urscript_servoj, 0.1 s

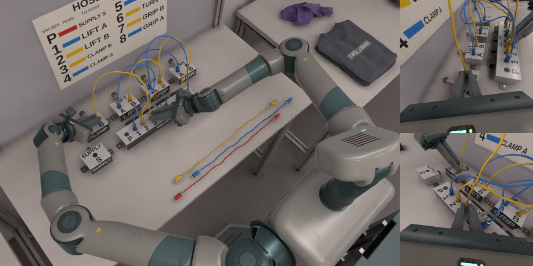R joints 82 28 -102 108 -148 46 65, 688 31 907, 59 49 -64, 64 -77 0, 13. L joints 77 38 -89 59 -48 50 -69, 813 211 906, 30 -71 -64, -93 -38 -1, 13. Torso joints 701. Base. Camera 91 460 2038, 33 -39 -86, -66 -74 9
servoj([1.4269, 0.4938, -1.7807, 1.8827, -2.5822, 0.7966, 1.1412]) # right
rq_move(230) # right
servoj([1.3486, 0.6695, -1.5535, 1.0229, -0.8404, 0.8770, -1.2067]) # left
rq_move(230) # left
set_torso([0.701])
set_base([0.000, 0.000, 0.0000])

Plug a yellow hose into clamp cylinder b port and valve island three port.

servoj([1.4334, 0.4783, -1.8028, 1.8554, -2.5339, 0.7907, 1.1210]) # right
rq_move(255) # right
servoj([1.3435, 0.6507, -1.5676, 0.9974, -0.8507, 0.8865, -1.2051]) # left
rq_move(255) # left
set_torso([0.699])
set_base([0.000, 0.000, 0.0001])
